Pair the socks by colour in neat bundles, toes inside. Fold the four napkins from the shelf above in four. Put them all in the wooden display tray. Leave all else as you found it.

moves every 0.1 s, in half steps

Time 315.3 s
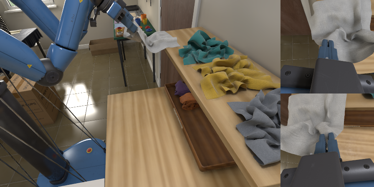C541 R488553413563575523534500406008e410566361 L482553450566575496493500400002e396573442

hold
hold
hold
hold
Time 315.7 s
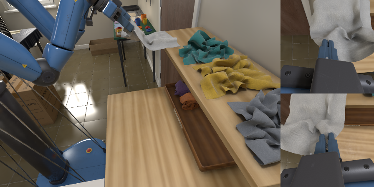C541 R485552413563574523534500406008e409566361 L480552449567574496493500400002e395573442

B500500500
hold
hold
hold
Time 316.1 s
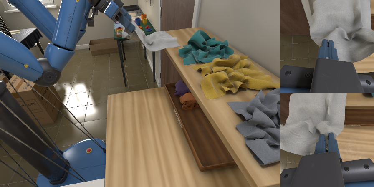C541 R486552413563574523534500406008e410566361 L481552449567574496493500400002e395573442

hold
hold
hold
R479518491 L480518495
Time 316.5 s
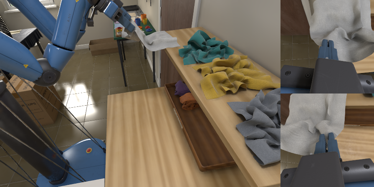C541 R485553413563574523534500406008e409566361 L480553449567574496493500400002e395573442

R456536482500502500500 L455536491500498500500
R445540478500504500500 L441540489500496500500
R443538478 L441538489500496500500
R447540476500502500495 L445540490
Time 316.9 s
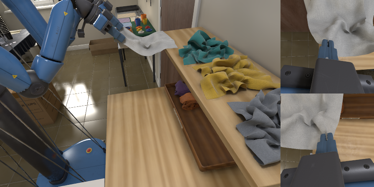C541 R475561409563574521532500405003e399572354 L470561447567574497495500400002e379577439

R455542475500504500500 L453542489500498502500
R472536470499504504500 L470536482499496504500
R486528460499504508500 L484528473501496508500
R491524452497504510500 L490524470501496510500
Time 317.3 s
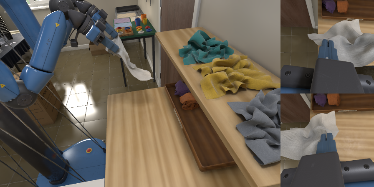C541 R468569400561577519529500404002e391576345 L462569443564577499498500400002e367579436

R493522450497504510500 L490522468499496508500
R500514447 L496514461499498504500
R504508442500502502500 L503508454
R507504438 L505504450
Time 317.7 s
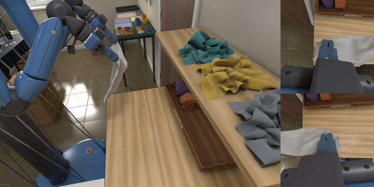C541 R468572388559579517528501404002e388578339 L461572434562579500500500400002e366579435

R509504439 L507504449
R509506441 L507506449
R509506441 L507506451
R509506439 L507504451
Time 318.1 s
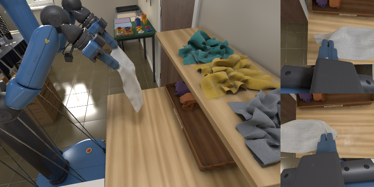C541 R470574375559579517528501404002e384579333 L463574422561579500500500400002e367579434

R508504443 L507504454
R505502466 L502502472
hold
hold
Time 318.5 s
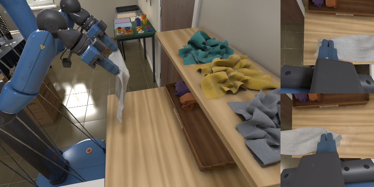C541 R471574368559579517527500404002e381579331 L464574417562579500499500400002e368579434

hold
hold
hold
hold
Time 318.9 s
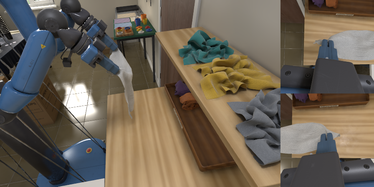C541 R471574369559579517527500404002e381579331 L464574417561579500499500400002e368579434

hold
hold
hold
hold
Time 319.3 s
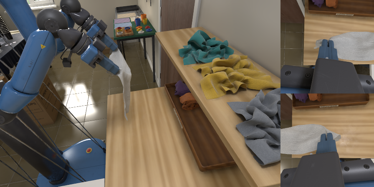C541 R471574369559579517527500404002e381579331 L464574417561579500499500400002e368579434

hold
hold
hold
hold
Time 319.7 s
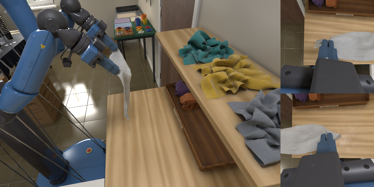C541 R471574369559579517527500404002e381579331 L464574417561579500499500400002e368579434

hold
hold
hold
hold
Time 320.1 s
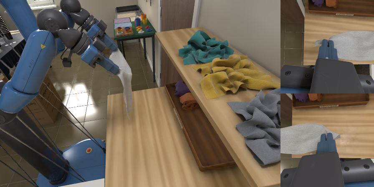C541 R471574369559579517527500404002e381579331 L464574417561579500499500400002e368579434

hold
hold
hold
hold
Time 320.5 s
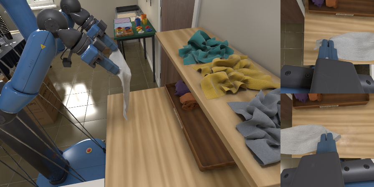C541 R471574369559579517527500404002e381579331 L464574417561579500499500400002e368579434

hold
hold
hold
hold
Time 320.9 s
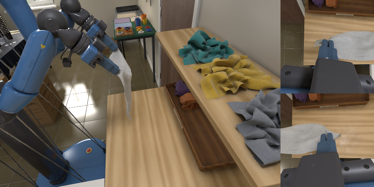C541 R471574369559579517527500404002e381579331 L464574417561579500499500400002e368579434

hold
hold
hold
hold
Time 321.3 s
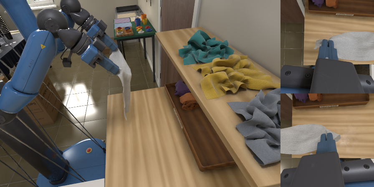C541 R471574369559579517527500404002e381579331 L464574417561579500499500400002e368579434

hold
hold
hold
hold
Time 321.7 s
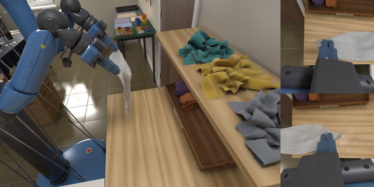C541 R471574369559579517527500404002e381579331 L464574417561579500499500400002e368579434

hold
hold
hold
hold
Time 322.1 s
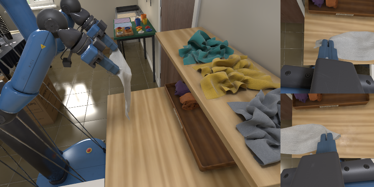C541 R471574369559579517527500404002e381579331 L464574417561579500499500400002e368579434

hold
hold
hold
hold
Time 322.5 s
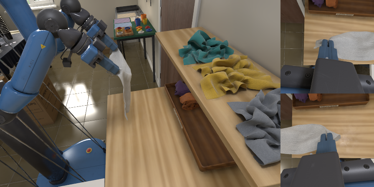C541 R471574369559579517527500404002e381579331 L464574417561579500499500400002e368579434

hold
hold
R501500490500504500500 L500500500500494500500
R503500480500508500500 L500500500500490500500
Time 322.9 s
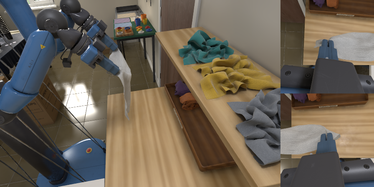C541 R471574367559579516525500403002e381579331 L464574417561579501502500400002e368579433

R501498476500508500500 L500498498500492500500
R501498478500508500500 L500498498500492500500
R502500488500506500500
hold
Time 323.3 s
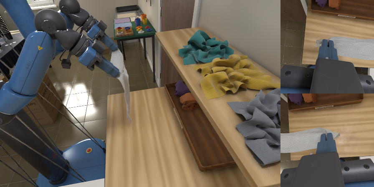C541 R471574364560579513521501402002e380579330 L464574417561579504507500400002e369579433

hold
hold
hold
R500506498e498506500 L500506502e500506500
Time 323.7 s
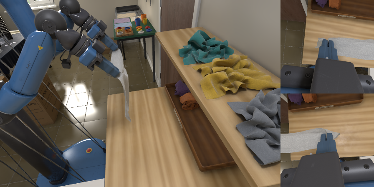C541 R471574364560579513521501402002e380579330 L464574417561579504507500400002e369579433

R500520498e498522500 L500520502e500522500
R498536498e498536500 L500536500e500536500
R500546498e496542497 L500546500e498542500
R500548498e494542497 L500546502e496542501
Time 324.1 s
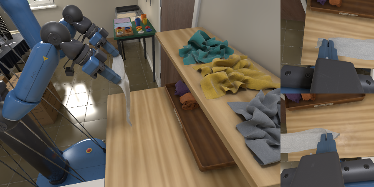C541 R471581364560579513521501402002e380586330 L464582417561579504507500400002e369585433

R500540500e498540500 L500540502e500540500
R498526500e508538503 L498528502e507536497
R498510498
L500500500
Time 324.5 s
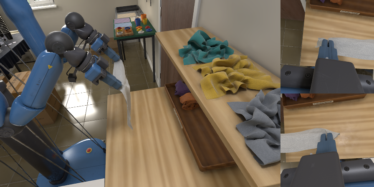C541 R471588364560579513521501402002e380593330 L464588417561579504507500400002e369593433

hold
hold
hold
hold
hold
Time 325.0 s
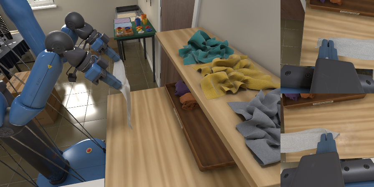C541 R471588364560579513521501402002e380593330 L464588417561579504507500400002e369592433

hold
hold
R502512498 L500512502
R504522499498502500500 L501524504502498500500
R502526498 L501528504
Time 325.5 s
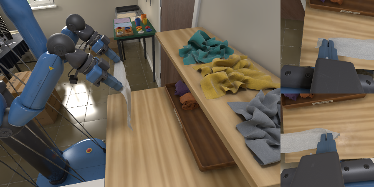C541 R472590364560579513521500402002e379593330 L464590417561579504507500400002e368593434

R507526497498500498500 L505528505
R522528499 L521528507
R538530502 L539530508
R548532503 L547530509
